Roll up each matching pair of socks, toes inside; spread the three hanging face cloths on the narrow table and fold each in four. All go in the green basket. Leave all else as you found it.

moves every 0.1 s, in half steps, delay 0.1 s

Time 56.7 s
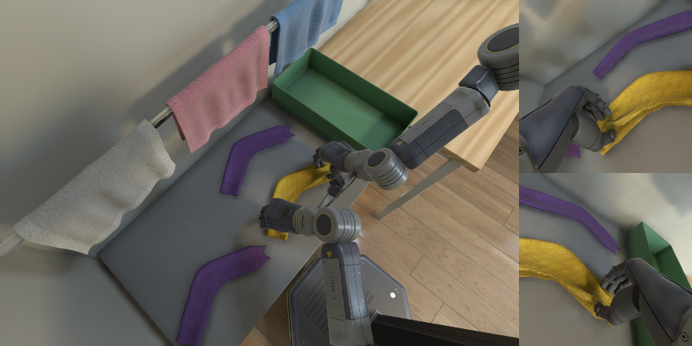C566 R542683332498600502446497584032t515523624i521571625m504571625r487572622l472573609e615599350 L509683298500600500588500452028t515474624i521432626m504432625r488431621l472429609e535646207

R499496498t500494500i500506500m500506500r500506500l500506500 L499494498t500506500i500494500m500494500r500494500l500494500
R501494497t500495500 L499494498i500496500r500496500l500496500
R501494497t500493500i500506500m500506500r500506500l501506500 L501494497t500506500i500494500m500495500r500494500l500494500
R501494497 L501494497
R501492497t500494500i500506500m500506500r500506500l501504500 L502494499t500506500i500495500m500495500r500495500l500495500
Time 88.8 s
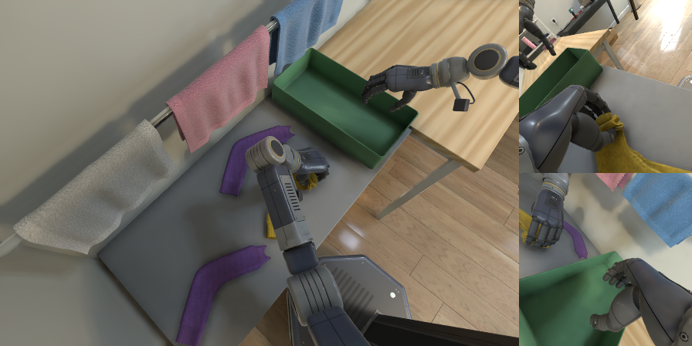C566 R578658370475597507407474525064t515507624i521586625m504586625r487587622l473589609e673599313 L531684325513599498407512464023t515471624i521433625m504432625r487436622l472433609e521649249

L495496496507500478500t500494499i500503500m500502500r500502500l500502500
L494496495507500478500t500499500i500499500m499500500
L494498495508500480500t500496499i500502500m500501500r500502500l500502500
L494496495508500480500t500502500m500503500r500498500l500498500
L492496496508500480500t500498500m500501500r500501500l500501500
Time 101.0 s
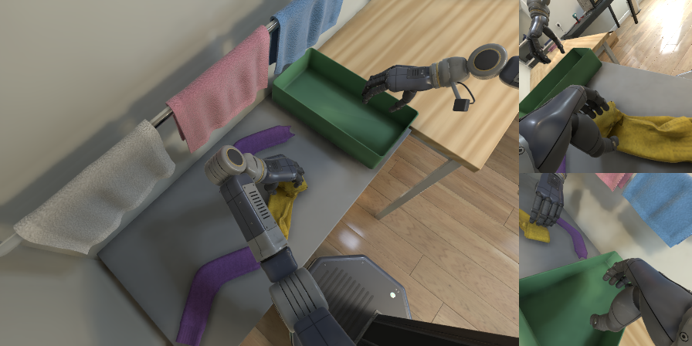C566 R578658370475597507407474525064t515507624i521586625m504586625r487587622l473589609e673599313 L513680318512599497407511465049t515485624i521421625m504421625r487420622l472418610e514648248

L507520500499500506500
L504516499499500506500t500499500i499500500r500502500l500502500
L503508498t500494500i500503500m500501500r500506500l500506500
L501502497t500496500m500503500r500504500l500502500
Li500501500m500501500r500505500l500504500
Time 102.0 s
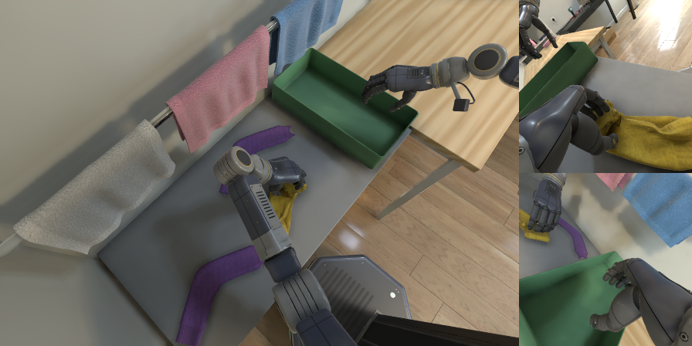C566 R578658370475597507407474525064t515507624i521586625m504586625r487587622l473589609e673599313 L514684319509600495407507464039t515479624i521426625m504425625r487428622l472426610e515649248

L501498497501500502500t500496500i500505500
Li500505500m500505500r500505500l500504500
Lt500496500i500505500m500505500
Li500505500m500505500r500504500l500504500
Lt500496500i500505500m500505500
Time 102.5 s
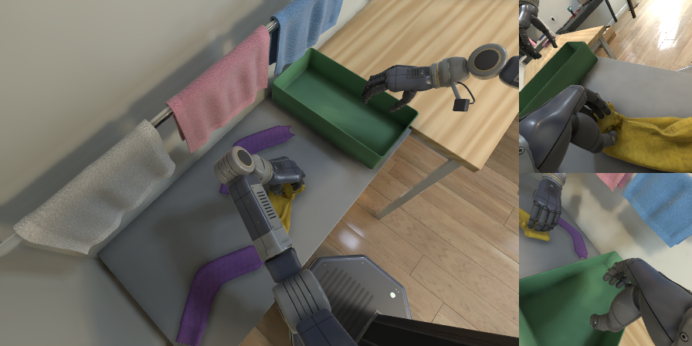C566 R578658370475597507407474525064t515507624i521586625m504586625r487587622l473589609e673599313 L514684319508600496407506464027t515475624i521433625m504432625r487434622l473431610e515649247

Lt500496500i500505500m500505500r500504500l500505500
Lt500496500i500504500m500505500
Lt500496500i500504500m500505500r500504500l500504500
Lt500496500i500503500
Lt500496500i500503500m500503500r500503500l500502500
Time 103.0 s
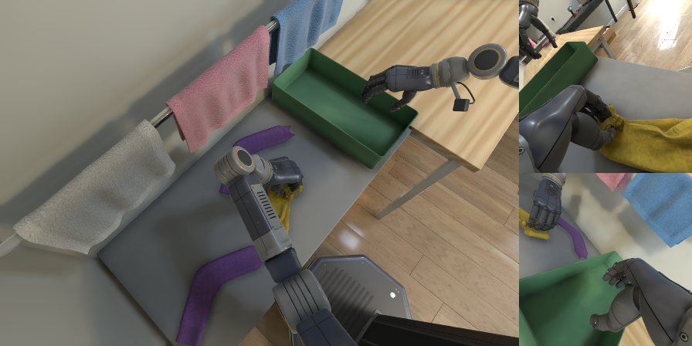C566 R578658370475597507407474525064t515507624i521586625m504586625r487587622l473589609e673599313 L514684319508600496407506464015t515469624i521439625m504439625r487439622l472437610e515649247

L501500497499500503500t500496500
Lt500496499i500503499m500502499r500506500l500506500
L501500497500500500500t500491497i500506498m500504498r500506500l500507500
L499498498t501489497i500507498m500504499r500506499
L499498498t501491497
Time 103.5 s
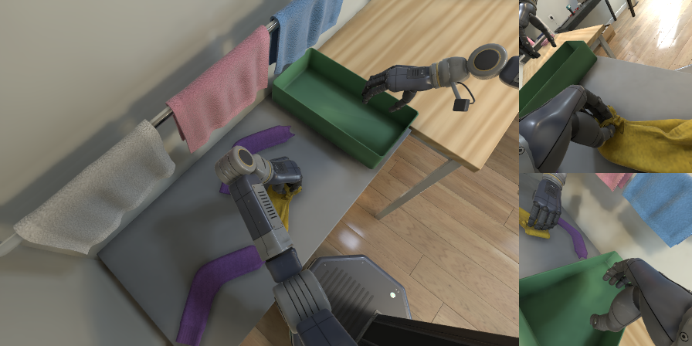C566 R578658370475597507407474525064t515507624i521586625m504586625r487587622l473589609e673599313 L514684319507600495407505464004t515462623i521444625m504443624r487446622l472444610e515649248

hold
Lt500494498m500503499l500501500
Lt500497499i499504499m500502499
Lr500501500
L501494497501500497500l500501500
L503490498503500493500t500496499i500504499
L504488499505500489500t501492498i500506498m500503499
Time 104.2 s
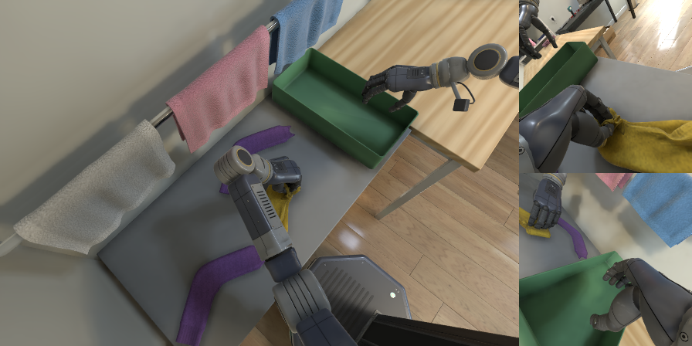C566 R578658370475597507407474525064t515507624i521586625m504586625r487587622l473589609e673599313 L514683319510599496407508465003t515462623i521444625m504444625r487449621l472447610e515649248

L506488501505500487500t501491497
L511490502506500484500i500507498
L514492503508500480500t501491497m501503499r500501500l500501500
L518496505510500479500
L521498505507500478500
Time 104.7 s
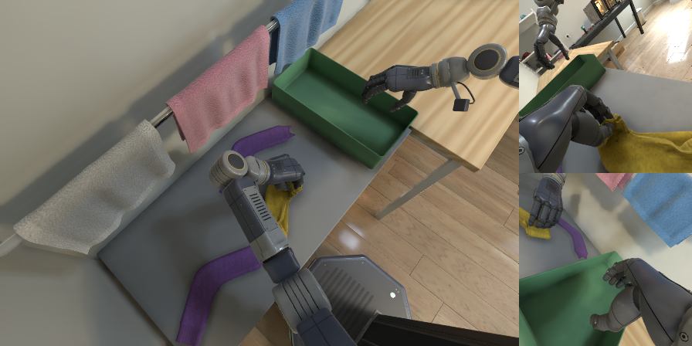C566 R578658370475597507407474525064t515507624i521586625m504586625r487587622l473589609e673599313 L518681321526597503410525466001t516461623i522444626m504445625r487449621l472448610e515649248

L523498506507500478500
L523498506510500479500
L521500503509500477500t500492498
L518502502509500477500t500493498
L517504503509500477500i499506498
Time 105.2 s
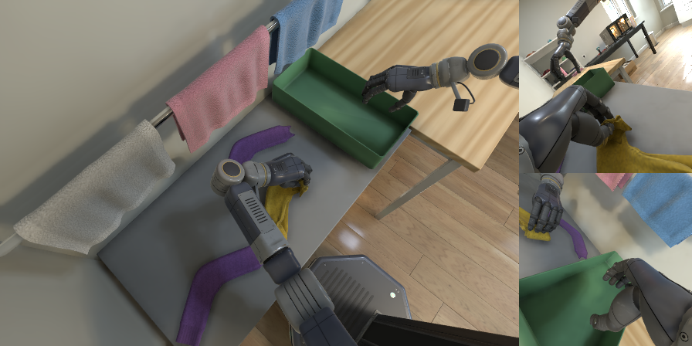C566 R578658370475597507407474525064t515507624i521586625m504586625r487587622l473589609e673599313 L525681323546588510417547469001t516461623i522445626m504445625r487450621l472448610e516649248

L517506503509500477500r500501500
L515506504509500477500t500494498m500503499
L511506502508500480500t500495498
L507504500505498487500t500496499i499505498l500501500
L507502500503498491500
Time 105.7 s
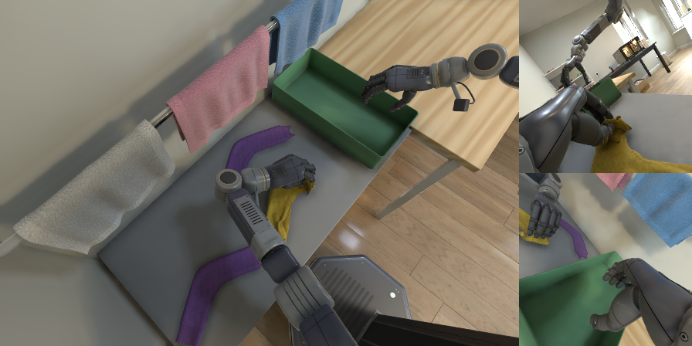C566 R578658370475597507407474525064t515507624i521586625m504586625r487587622l473589609e673599313 L529682325562577517428564472001t515461623i521445626m504445625r487451621l472448610e516648249

Lt500496499
Lt500497499i500504499m500502500
hold
hold
L499498496499502503500i500503499
L499498496498502508500t500498499i500502499m500501499r500499500l500499500
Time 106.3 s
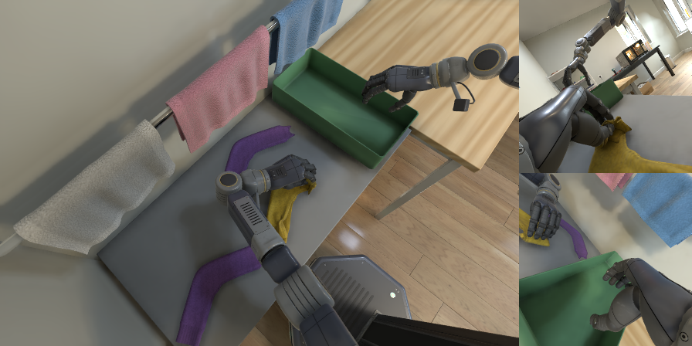C566 R578658370475597507407474525064t515507624i521586625m504586625r487587622l473589609e673599313 L529682325563576516429565473002t515462624i521446626m504446626r487451621l472449610e516648249

L499498498496500515500t500499500i500500499m500499499r500496500l500496500
L499498496494500519500t500502501i500497500m500496500r500491500l500493500
L499496496493500522500i500496500l500491500
L499496496491500523500t500503500i500495500m500496500r500493500l501494499
L499498496491500526500t500502500i500497500l501495500
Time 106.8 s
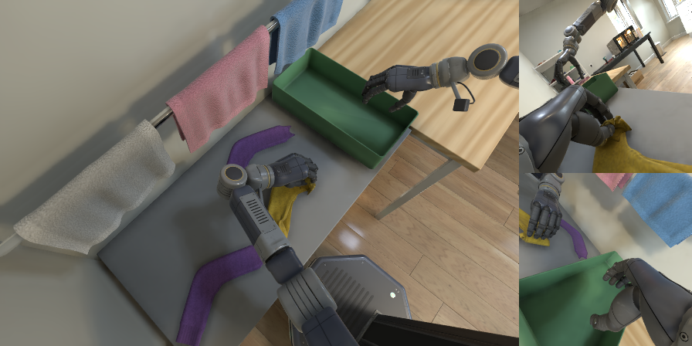C566 R578658370475597507407474525064t515507624i521586625m504586625r487587622l473589609e673599313 L529682324548587511418549469008t515465624i521441625m504442625r487442621l472440609e518650248

L499498496491500526500t500503500i500497500m500497500r500497500l500496500
L499496496491500526500i500499500
L499496498491500526500t500503500i500497500m500497500r500497500l500497500
L499496498491500526500
L499496496491500526500t500504500i500497500m500496500r500496500l500497500
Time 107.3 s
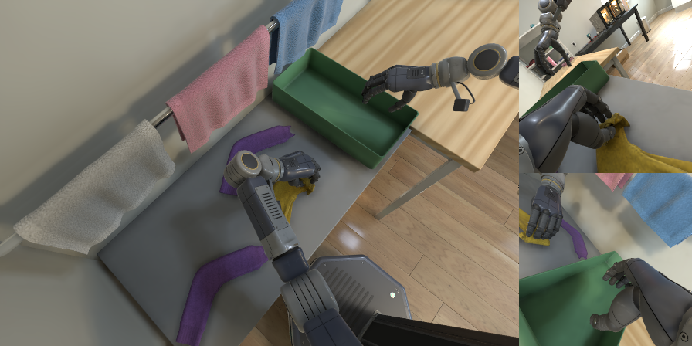C566 R578658370475597507407474525064t515507624i521586625m504586625r487587622l473589609e673599313 L527682324525597502409524465016t515468624i521437625m504438625r487437621l472435609e519650248

L499496496491500526500l500497500
L499496498491500526500t500504500i500497500m500496500r500496500l500496500
L499496498491500526500m500498500
L501498497491500523500t500504500i500496500m500497500r500496500l500496500
L499498496498500508500m500497500
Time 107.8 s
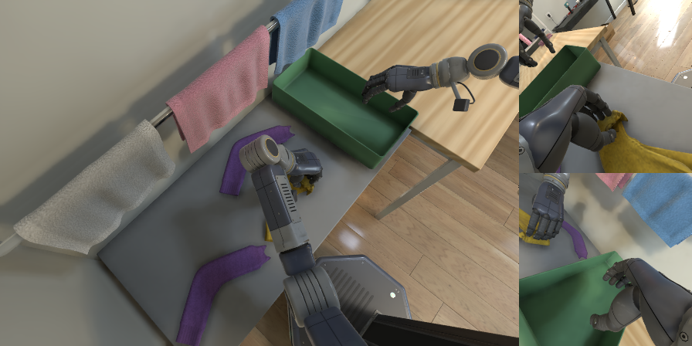C566 R578658370475597507407474525064t515507624i521586625m504586625r487587622l473589609e673599313 L526682323501600493407498464025t515473624i521433625m504433625r487432621l472431609e520648250

L495496496504500492500t500504500i500496500m500496500r500497500l500497500
L492498496506500484500t500504500i500496500m500496500r500497500l500497500
L494498495506500481500i500496500m500497500r500497500l500496500
L497498495506500481500t501504500i500496500m500496500r500496500l500495500
L497500495506500481500t501504500i500497500r500496500
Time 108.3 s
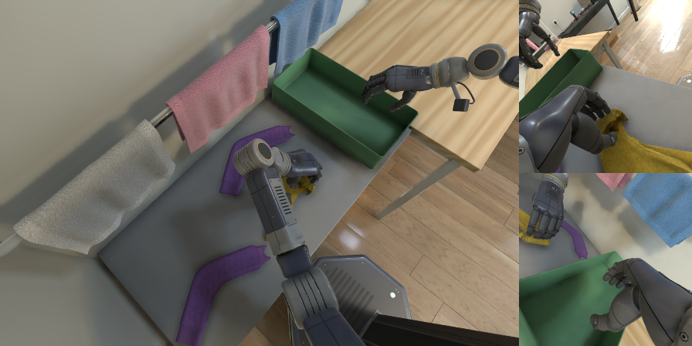C566 R578658370475597507407474525064t515507624i521586625m504586625r487587622l473589609e673599313 L525681323514599498407512465036t515478624i521427625m504428625r487427621l472425609e519649248

L497500495506500484500t500505500i500496500m500496500r500495500l500496500
L498498497505500489500m500497500
Lt500505500i500495500m500495500r500496500l500495500
L503500498500500500500t500503500l500497500
L507502500499500503500t500505500i500495500m500495500r501495500l500495500
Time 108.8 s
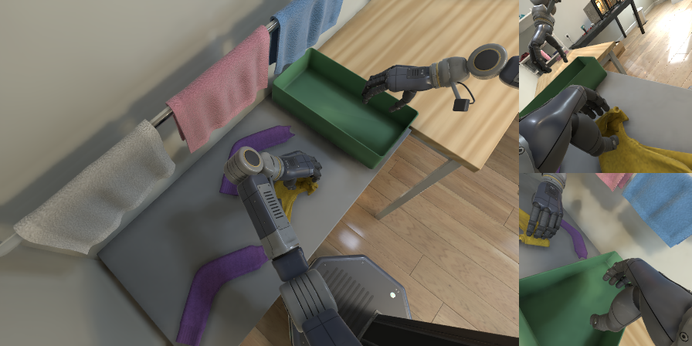C566 R578658370475597507407474525064t515507624i521586625m504586625r487587622l473589609e673599313 L526681323522598501409521465048t515485624i521421625m504421625r487421621l472419610e518650248

L508502502498500504500
L508500502498500504500t500505500i500495500m500495500r500495500l501496500
L508500502501500504500i500497500m500497500
L507502500501500504500t500505500i500495500m500495500r500495500l500495500
L509502499498500504500i500497500m500497500r500497500l500497500
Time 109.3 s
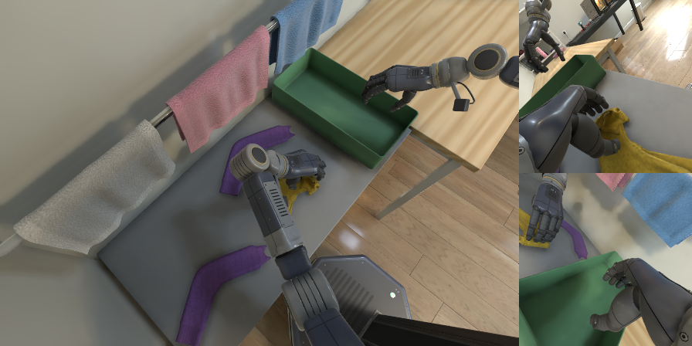C566 R578658370475597507407474525064t515507624i521586625m504586625r487587622l473589609e673599313 L528682324518598500408517465060t515491624i521415625m504415625r487415621l473413609e519650248

L510504500495500511500t500504500i500496500m500496500r500496500l500496499
L508506502494500516500t500504500i500497500m500497500r500497500
L511508502493500522500i499497500m500497500r500497500l500498499
L511510502491500526500t500503500i499497500m500497500r500497500l500497499
L510510500491500526500i500498500
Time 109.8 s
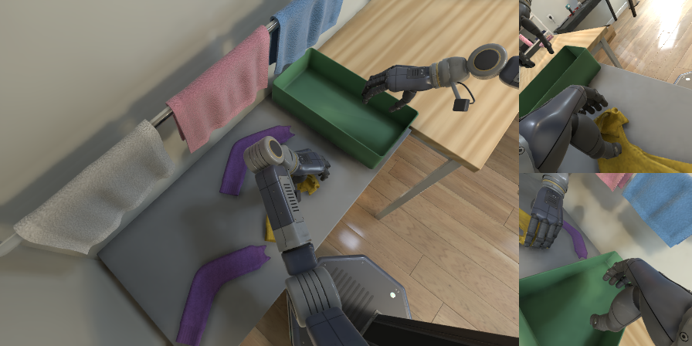C566 R578658370475597507407474525064t515507624i521586625m504586625r487587622l473589609e673599313 L530685324501600493407499464071t515496624i521410625m504410625r487410621l473411609e521649250

L508506502493500522500t500499500i500501500m500501500r500501500l499499500
L504502499496500515500t501494500i500504500m500502500
L503500498498500508500t500497500i500503500m500503500r500504500l500503501
L503498498499500506500t500497500m500501500r500504500
L503498498498500504500t500493500i500504500m500503500r500505500l500504500
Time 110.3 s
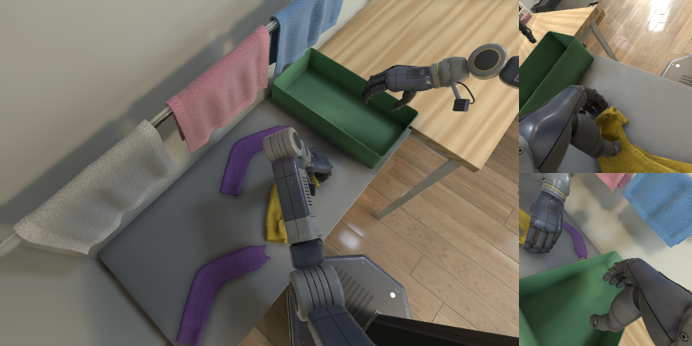C566 R578658370475597507407474525064t515507624i521586625m504586625r487587622l473589609e673599313 L531686325488599488408485465066t515493624i521413625m504412625r487412621l472411609e522648251

L501500497498500504500t501488500i500506500m500504500l500503500
L501500497t500491500r500505500l500504500
L501500497498500504500t500490499i500507500m500506500l500503500
L502500499499500506500t500495499m500506500r500505500l500505500
L502500499499500506500t500492499i500507500m500507500
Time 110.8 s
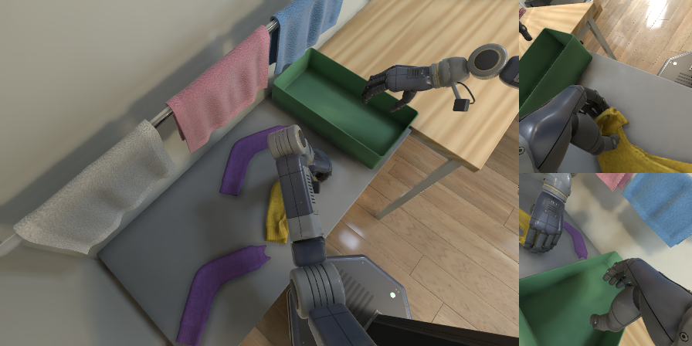C566 R578658370475597507407474525064t515507624i521586625m504586625r487587622l473589609e673599313 L531686325484598487408481465044t515479624i521421625m504419625r488419621l473417609e522647252

Lt500496500m500506500r500508500l500508500
L501498497498500504500t500493499i500506499m500506499r500508500l500507500
L501498497499500506500t500497500m500504500r500508500l500507500
L502498499499500506500t500493499i500506499m500505500r500506500l500505500
Lt499504501i500501501m500502501r500501500l500501500
